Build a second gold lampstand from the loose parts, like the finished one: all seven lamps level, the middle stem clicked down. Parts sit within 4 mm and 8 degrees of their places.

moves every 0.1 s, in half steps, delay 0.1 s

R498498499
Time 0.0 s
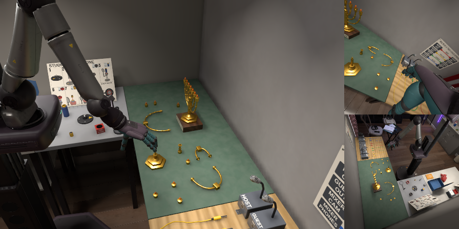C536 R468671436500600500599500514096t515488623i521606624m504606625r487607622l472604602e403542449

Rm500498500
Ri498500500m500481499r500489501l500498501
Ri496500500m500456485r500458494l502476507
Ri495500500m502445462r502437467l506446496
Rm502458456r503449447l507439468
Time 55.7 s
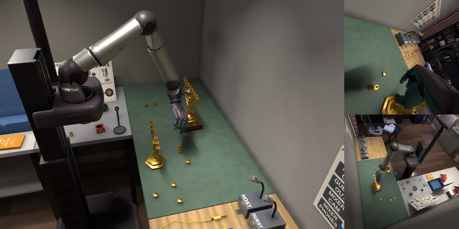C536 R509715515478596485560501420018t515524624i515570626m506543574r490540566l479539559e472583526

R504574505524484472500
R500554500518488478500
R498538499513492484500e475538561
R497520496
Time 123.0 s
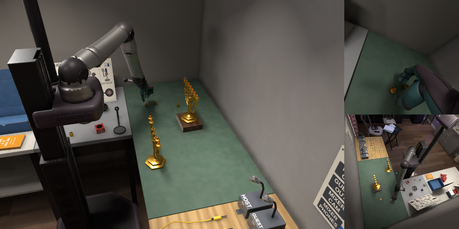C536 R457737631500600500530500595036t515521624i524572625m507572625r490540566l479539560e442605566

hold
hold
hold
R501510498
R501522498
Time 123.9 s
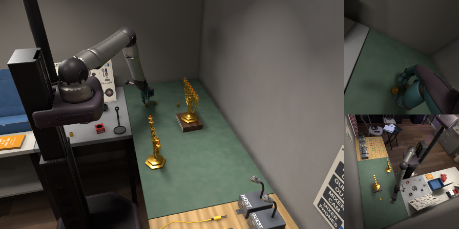C536 R457743632500600500528500596036t515521624i524572625m507572625r490540566l479539560e445612566

R499536497
R499524497
R499512497
hold
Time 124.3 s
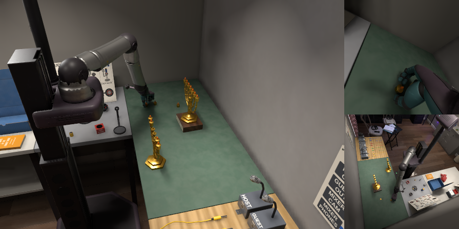C536 R457750632500600500528500596036t515521624i524572625m507572625r490540566l479539560e445619566

hold
Rt500504500i500495500m500495500
hold
Rt500504500i500495500m500495500
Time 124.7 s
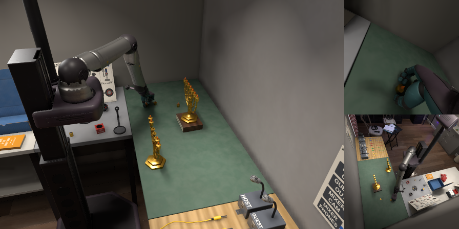C536 R457751632500600500528500596035t515522624i524572625m507572625r490540566l479539560e445620566

Rt500504500i499495500m500495500
Ri500495500m500495500
Rt500503500i500495500m500495500
Rt500504500i500495500m500495500
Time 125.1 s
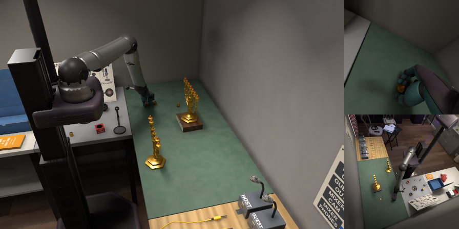C536 R457751631500600500528500596023t515527624i524565625m507565625r490540566l479539560e445620566

Ri500495500m500495500
Rt500504500i500495500m500495500
Rt500499500i500494500m500500499
Rt500504499i499498499m500498499
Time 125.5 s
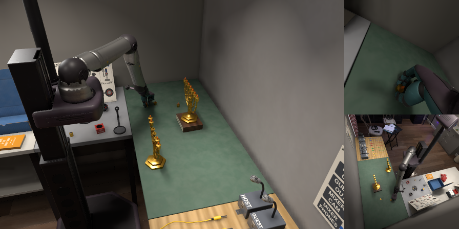C536 R457751631500600500528500596015t515529625i524559626m507560626r490540566l479539560e445620566

Rt501511497i499497498m499496498r500500498l500501498
Rt501516496i499496498m499493498r500500497l501500497
Rt501511497i499496499m500495498l501500497
Ri499495498m500494497r500500497l501500497
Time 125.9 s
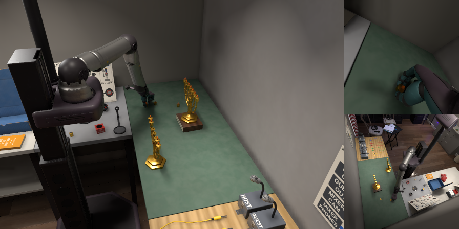C536 R457751631500600500528500596012t516532624i524558625m506559625r490540564l479539558e445620566

R498492499i499494498r500500497
R498484499t500510497l500500498
R499472497r500500497l500500498
R499464497t500511497l500500498
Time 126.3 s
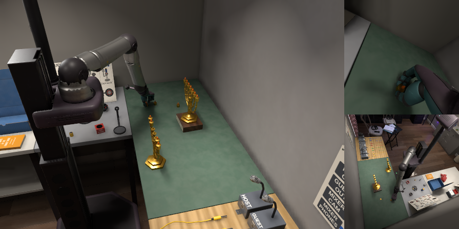C536 R457750632500600500528500596011t516532624i524558625m506558625r491540561l479539555e445619566

R501458498r500501497l500501498
R499458497m500494498l500501498
R498470499t501512496i498495498
Rr499501499l500501499
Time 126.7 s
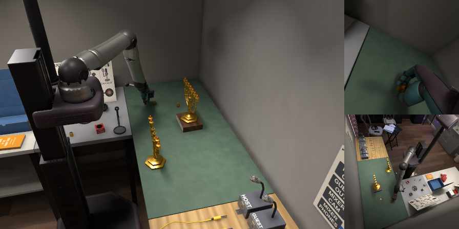C536 R458744632500600500528500596011t515532624i524557625m506558625r491540558l479540552e445613566

R498492499i498494498m499493497
Rr499501499l500501499
hold
R499498497
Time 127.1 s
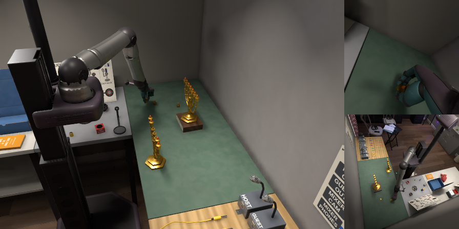C536 R457742632500600500528500596011t515532624i523558625m506558625r490541557l478541551e445611566

R499494497500502500500t500512497r500502499
R500486496
R499470488500504500500
R502450479501506498500
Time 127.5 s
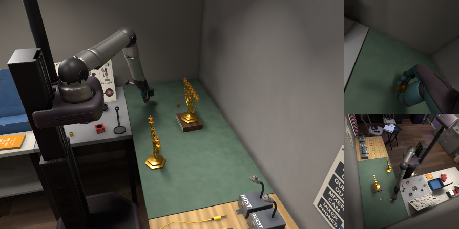C536 R457742631500600500529500596011t515532624i523558625m506558625r490543556l478542551e444611566

R505428464501512498500
R506408449500518500500
R509394435500522500500
R510388424500524500500t500514496m500492496
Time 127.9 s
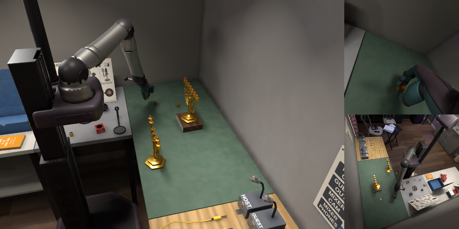C536 R458732627500600501535499594011t515532624i523558625m506558625r490543556l478542551e442599565

R511394413501526498500i499493498
R514404404500526500500
R515420393500526500500
R518436381500526500500
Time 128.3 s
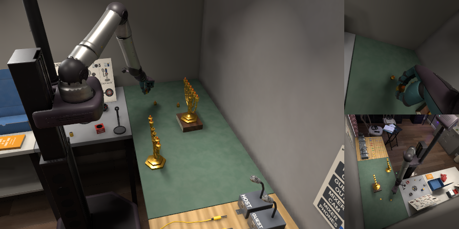C536 R460714613501600501548499588011t515532624i524557625m506558625r490543556l478542551e437580559

R518448372500526500500
R519456366498526499500
R519460363498528499500e501448454
R519462362499528497500e504454453
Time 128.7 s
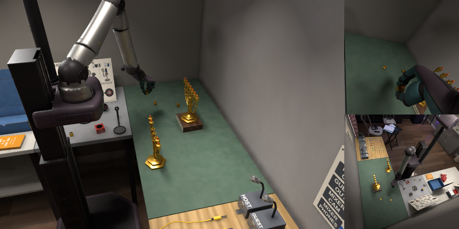C536 R464704593501600501561498579011t515532624i524557625m506558625r490543556l478542551e437568550

R519462363501526498500e509456448
R519462362501526498500
R519460363500526500500
R517460362500526500500
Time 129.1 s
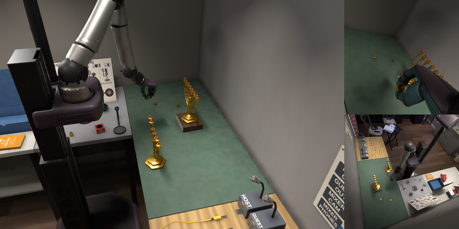C536 R467698570502600501572497569011t515532624i524557625m506558625r490543556l478542551e439560541

R519462363500526500500
R519462363500526500500
R519464363500528500500
R517466362500528500500
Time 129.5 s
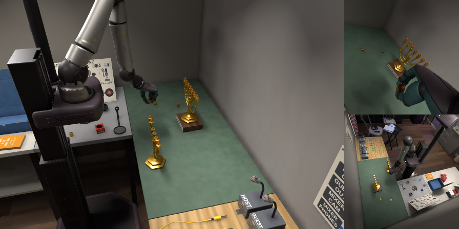C536 R471691547503600501582497557011t515532624i524557625m506558625r490543556l478542551e442553529

R517472362500528500500
R519480363499526497500
R516494373499526497500
R514514390499526497500
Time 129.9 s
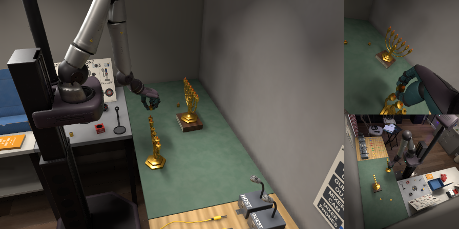C536 R474686525503600501590497543011t515532624i524557625m506558625r490543556l478542551e444549515

R510532415500526500500
R505546442500522500500
R502548465500518500500
R500542482498514499500e551554528
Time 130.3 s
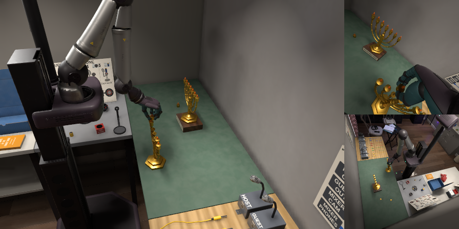C536 R477691509504600501595496529011t515532624i524557625m506558625r490543556l478542551e454554510

R499530493498510499500e532540525
Re515522519
hold
hold
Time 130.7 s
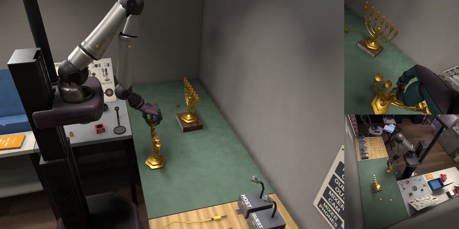C536 R477697507504600500597496523011t515532624i524557625m506558625r490543556l478542551e461561514

hold
R499500497502500501500
R502502496503500504500
R502506496504500505500
R501508498
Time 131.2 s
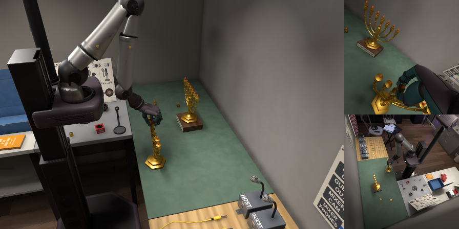C536 R477697507504600500597497523011t515532624i524557625m506558625r490543556l478542551e461561514

R499510497
R498512499
R498512499
R498512499
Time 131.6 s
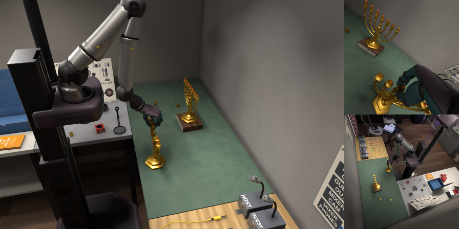C536 R477699507502600501597498523011t515532624i524557625m506558625r490543556l478542551e463563513

R498512499
R499512497
R499510497
hold
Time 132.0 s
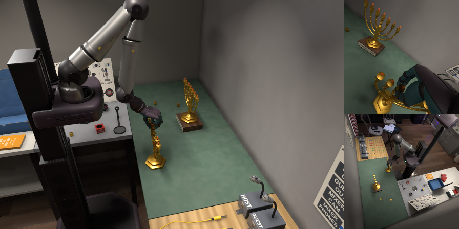C536 R477701507502600501597498523011t515532624i524557625m506558625r490543556l478542551e465566513

hold
hold
Rt500510497i499495498m500494497
Rt500503499i500498499m500498499
Rt500499500i500501500m500501500
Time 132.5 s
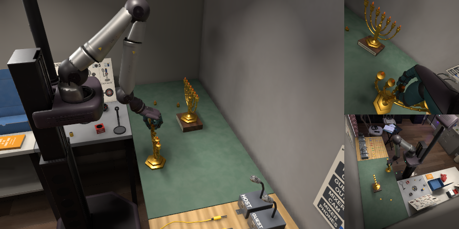C536 R477702507502600501597498523011t515532624i524557625m506558625r490543556l478542551e466567514

Rt500497500i500503500m500503500
Rt500495500i500505500m500505500
Rt500488500i500515500m500514500r500498504l500499504
Rt500492500i500513500m500512500l500499503
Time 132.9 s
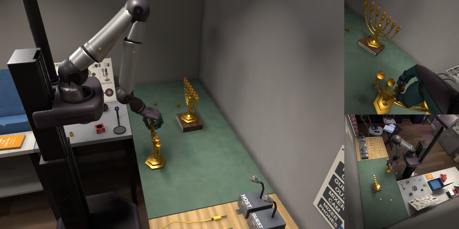C536 R477702507502600501597498523020t515527624i524562625m506563625r490543556l478541551e466567514

R498500499t500496500i500508500m500507500r500498507l501498506
Rr500500504l500500503
Rr500500504l500500503
R498498499r500500502l500500502
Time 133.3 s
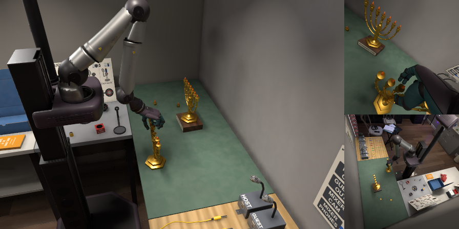C536 R477702507502600501597498523036t515521624i524572625m506572625r490541563l478540557e466567514

R499492497r500500502
R499482497r500500502
R497466496l501500501
R496448498500498500500r500499501
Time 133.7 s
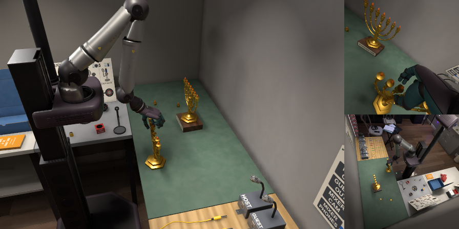C536 R477700507502600501597498523036t515521624i524572625m506572625r490541565l478540558e465566513

R498428504
R503416513500496500500l500499501
R507416530500494500500
R516426553499490502500
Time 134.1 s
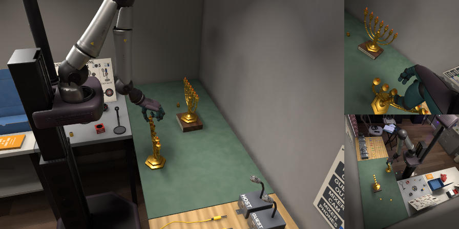C536 R478689508502600501597498524036t515521624i524572625m506572625r490540566l479539559e453553510

R522448583499488502500
R530468608500488500500
R533486625500490500500
R535494633502490501500
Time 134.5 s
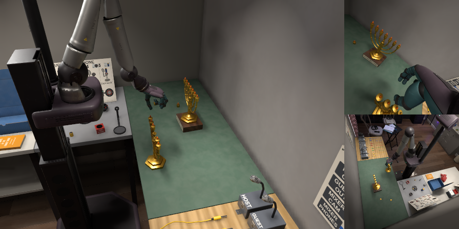C536 R482680522502600501595498530036t515521624i524572625m506572625r490540566l479539560e438543510

R535498637502490501500
R535498637500488500500
R535498637500488500500
R535498637500488500500
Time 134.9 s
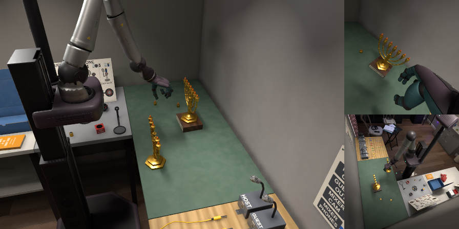C536 R488680545501600501593499536036t515521624i524572625m506572625r490540566l479539560e434546521

R538498636500490500500
R538498636500490500500
R536496635501490498500
R536496635501488498500
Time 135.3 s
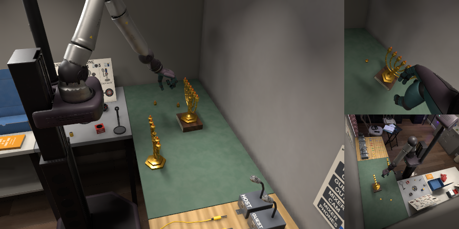C536 R495680569500600501591500542036t515521624i524572625m506572625r490540566l479539560e431551534

R536498635501488498500
R536498635500490500500
R536498635500490500500
R535498637502490501500
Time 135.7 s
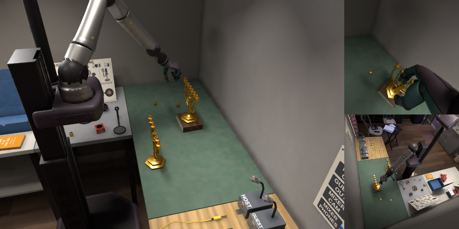C536 R501680592500600500588500548036t515521624i524572625m506572625r490540566l479539560e429559546

R536498635503488499500
R535500633501488498500
R534510623501488498500
R530526608500490500500
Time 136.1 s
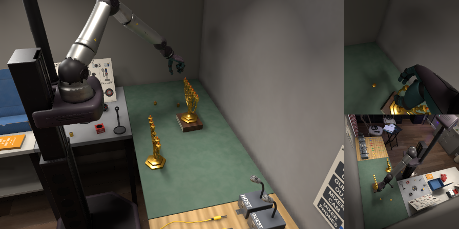C536 R507680616500600500585500553036t515521624i524572625m506572625r490540566l479539560e430571557

R522552583502490501500
R515578557502490501500
R507604530503490499500
R503624513501490498500
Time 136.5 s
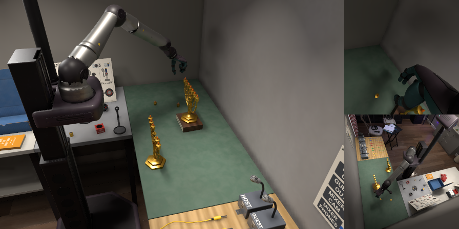C536 R511690630499600500581501558036t515521624i524572625m506572625r490540566l479539560e435585563

R500636500501490498500
R499640497501488498500
R499640497502488501500
R500634496502490501500
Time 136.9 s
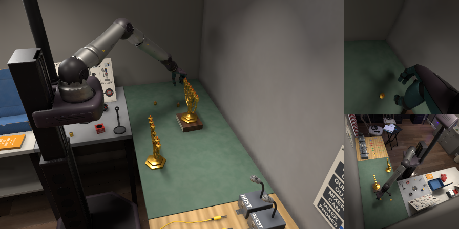C536 R512713631500600500577500564036t515521624i524572625m506572625r490540566l479539560e441601566

R498620495500492500500
R497600496501492498500
R497574496501494498500
R499548497
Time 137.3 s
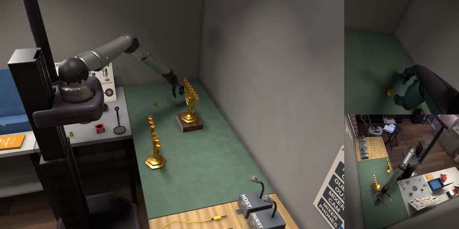C536 R511733631500600499574501568036t515521624i524572625m506572625r490540566l479539560e447618565

R499524497
R499510497502498501500
hold
hold
